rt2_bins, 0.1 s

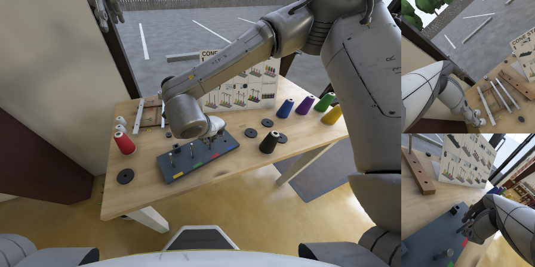R 453 -41 81, 4 -4 -100, 74 -67 6, 8, tips 17 37 132, 27 64 136, 6 59 133, -11 44 66. L 597 226 411, 0 -1 -100, -98 -18 0, 104, tips 9 10 133, 26 -112 135, 6 -113 135, -11 -43 71. Base. Camera 133 0 475, 67 -1 -74, -2 -100 0

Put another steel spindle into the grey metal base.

0 128 127 136 128 128 128 194 128 128 128 128 128 128 128 129 128 128 128 128 128 128 128 128 128 128 0 128 128 128 128 128 128 128 128 128 128 128 128 128 128 128
